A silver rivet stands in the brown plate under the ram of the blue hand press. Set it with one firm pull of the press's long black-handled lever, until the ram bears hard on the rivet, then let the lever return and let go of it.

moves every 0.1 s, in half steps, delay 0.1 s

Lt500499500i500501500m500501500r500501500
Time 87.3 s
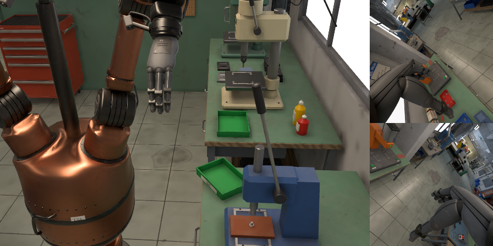C531 R400563393500600500494500400081t513490603i518589604m503590605r489590602e359552473 L484581411500600501507499600081t513510603i518411604m503411605r489410602e464553504

L512500512499498502500t500489501i500511501m500512500r500512500
L529502530498496506500t500492502i500505501m500503500r500507500
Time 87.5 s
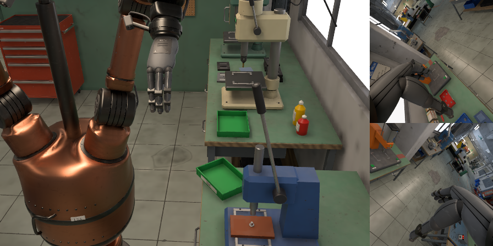C531 R400563393500600500494500400081t513490603i518589604m503590605r489590602e359552473 L484581411499600501507499600081t513510603i518412605m503411605r489411602e464553505

L551502550494494508500t500493501i500506501m500504500
L569504568493490510500t500497500i500502500m500501500r500504500
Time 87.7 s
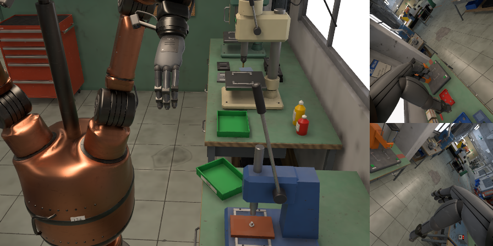C531 R400563393500600500494500400081t513490603i518589604m503590605r489590602e359552473 L488582415497600499505501600073t513503605i518418605m503417605r489418602e464553507

L576506576493488512500t500488501i500508501m500505500
L578506577493488512500t500498500i500503500
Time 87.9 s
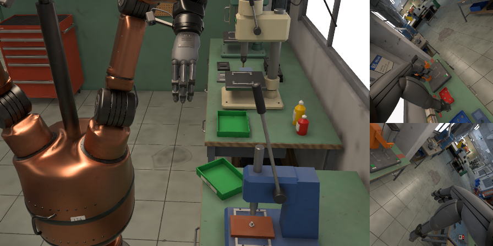C531 R400563393500600500494500400081t513490603i518589604m503590605r489590602e359552473 L496582423492600496501504600069t513500605i518420606m503417605r489419602e463554511

L580506578493488512500t500499500i500501500m500501500
L580508578492488514500t500490500i500505500m500503500
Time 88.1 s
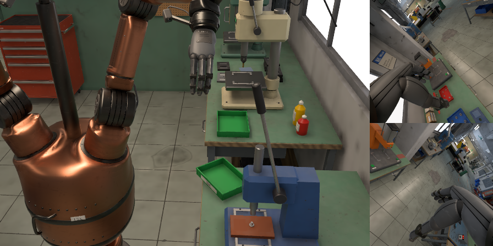C531 R400563393500600500494500400081t513490603i518589604m503590605r489590602e359552473 L504583431488599493496507600062t513496605i518423606m503420605r490422602e463556515

L579510575492488514500t500502500i500498500m500501500
L578510577492488514500t500493500i500504500m500504500
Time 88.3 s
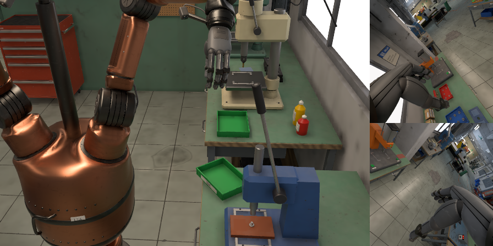C531 R400563393500600500494500400081t513490603i518589604m503590605r489590602e359552473 L512584439482598489491510599058t513493605i518425606m503421605r490422602e465557517

L578512577492488514500t500507499i500497499m500501500
L578514577492486514500
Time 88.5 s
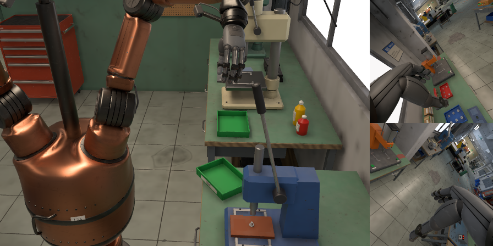C531 R400563393500600500494500400081t513490603i518589604m503590605r489590602e359552473 L521585447478596484486513598057t513493606i518425606m503423605r490422602e467558518

L576516576491486516500
L578520577488484517500
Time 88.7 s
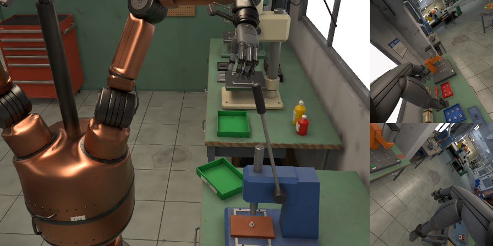C531 R400563393500600500494500400081t513490603i518589604m503590605r489590602e359552473 L529587456473594480480515597062t513497605i518423605m503423605r490422602e470559519

L578524577488484519500
L577528579488482519500
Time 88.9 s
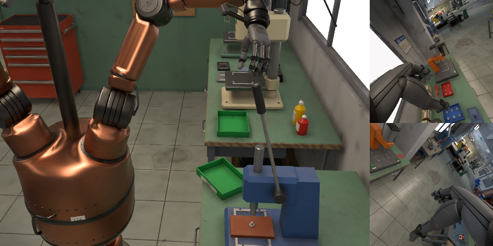C531 R400563393500600500494500400081t513490603i518589604m503590605r489590602e359552473 L537589463468591473473518595063t513499605i518422605m503423605r490422602e475562519

L569532568490482519500
L556534558490482519500
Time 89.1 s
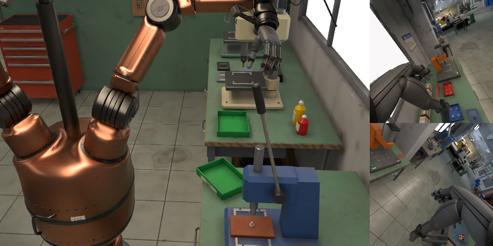C531 R400563393500600500494500400081t513490603i518589604m503590605r489590602e359552473 L545592471463587467466520592064t513499605i518422605m503423605r490422602e481566521

L537530540491486516500
L524522525493490510500
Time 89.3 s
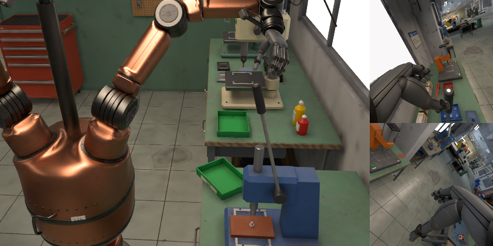C531 R400563393500600500494500400081t513490603i518589604m503590605r489590602e359552473 L551595477459583461459521589064t513499605i518422605m503423605r490422602e486572525

L511512511498494506500
L503504503
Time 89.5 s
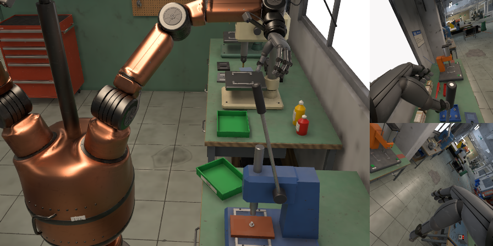C531 R400563393500600500494500400081t513490603i518589604m503590605r489590602e359552473 L553597479458580458456522587064t513499605i518422605m503423605r490422602e489575527

hold
L500500500500500500500
Lt500499500i500502500m500501500r500501500
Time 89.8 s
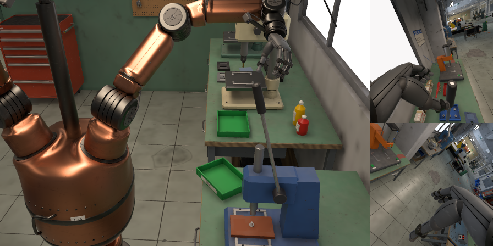C531 R400563393500600500494500400081t513490603i518589604m503590605r489590602e359552473 L553598479458580458455521587064t513499605i518422605m503423605r490422602e489575527

L492514492t500497500i500503500r500502500
L482538481t500492501i500506501m500502500r500505500
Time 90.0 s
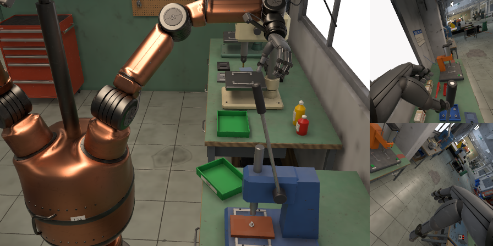C531 R400563393500600500494500400081t513490603i518589604m503590605r489590602e359552473 L553598479457580458455521587063t513498605i518423605m503423605r490422602e489575527

L472558473500502500500t500498500i500501500m500501500r500505500
L465570465t500491500i500506500m500503500r500507500
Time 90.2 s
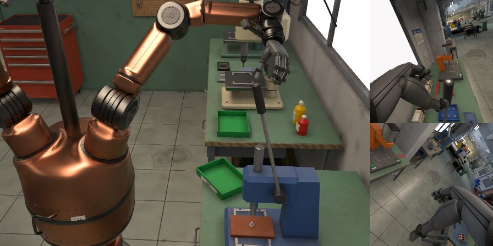C531 R400563393500600500494500400081t513490603i518589604m503590605r489590602e359552473 L550603476457580458455521587057t513495605i518426605m504424605r490425602e487574528

L463570465500500500500t500499500i500504500m500505500
L468564469t500497500i500506500m500506500r500506500
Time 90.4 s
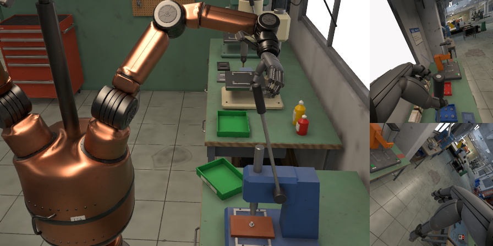C531 R400563393500600500494500400081t513490603i518589604m503590605r489590602e359552473 L546611472457580459456521587053t513492605i518428605m504425605r490429602e485574530

L472550475t500491500i500510500m500512500r500505500
L475536483498500499500i500506500m500512500r500506500
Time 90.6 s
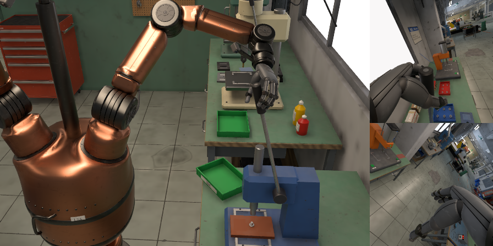C531 R400563393500600500494500400081t513490603i518589604m503590605r489590602e359552473 L543618469457580458456521587048t513491605i518431605m504429605r490432602e483573531

L467526490496504498500t500490500i500512500m500512500r500511500
L454524496494508498500i500505500m500505500r500505500
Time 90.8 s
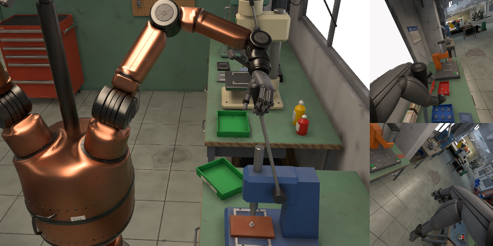C531 R400563393500600500494500400081t513490603i518589604m503590605r489590602e359552473 L540621467457580458456522587034t513484605i518437605m504438605r490435602e482574532

L437526499491512496500t500496500i500506500m500505500r500505500
L419532502487516495500t500497499m500501499r500504500
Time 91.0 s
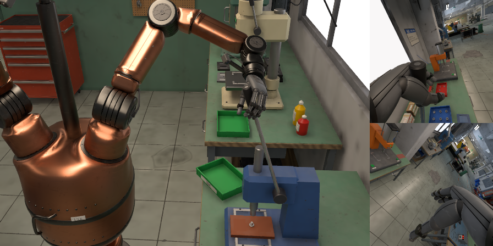C531 R400563393500600500494500400081t513490603i518589604m503590605r489590602e359552473 L535624467456579457459525588027t513481605i518442606m504441606r490440602e480574535

L409538505485520494500t500491498i500506499m500504499
L408546507485520494500t500498500i500501500m500501500
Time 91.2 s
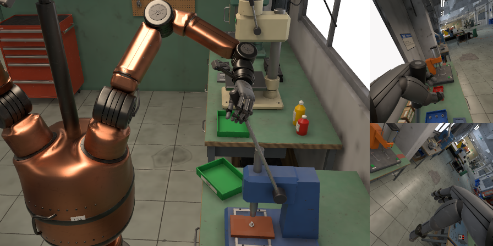C531 R400563393500600500494500400081t513490603i518589604m503590605r489590602e359552473 L525628467455578456466531589023t513479605i518443605m504443605r490442602e476576539

L411556505487520495500t500494499i500503499m500502500
L413562506489522495500t500502500i500499500m500499500
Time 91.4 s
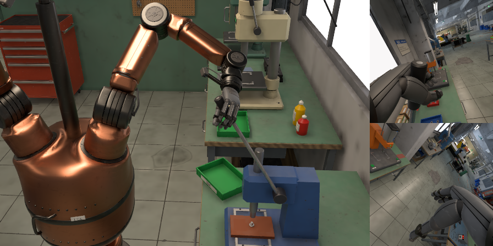C531 R400563393500600500494500400081t513490603i518589604m503590605r489590602e359552473 L515633467454576455473536589018t513476604i518446605m504444605r490444602e472579545

L419562507491522496500i500499500m500501500
L423562507491520496500
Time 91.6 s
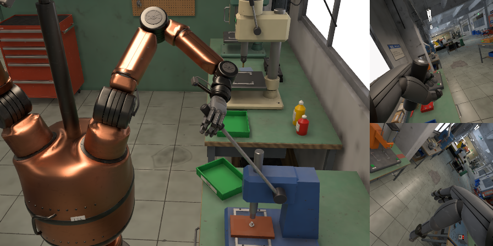C531 R400563393500600500494500400081t513490603i518589604m503590605r489590602e359552473 L505640468451576456482540590017t513475604i518446605m504444605r490444602e470583550

L429562504491520496500
L432566506493522495500
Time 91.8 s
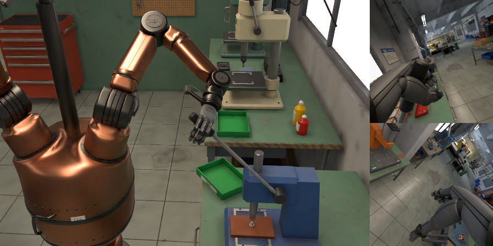C531 R400563393500600500494500400081t513490603i518589604m503590605r489590602e359552473 L497647469449575457489544589020t513477604i518445605m504445605r490444602e469588553

L437570506495522496500
L439574505497520497500m500499500
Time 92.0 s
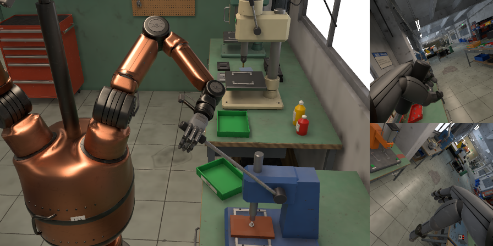C531 R400563393500600500494500400081t513490603i518589604m503590605r489590602e359552473 L490654469447575459497546589020t513477604i518445605m504445605r490444602e470593556

L444576504497520497500
L449580507497520497500
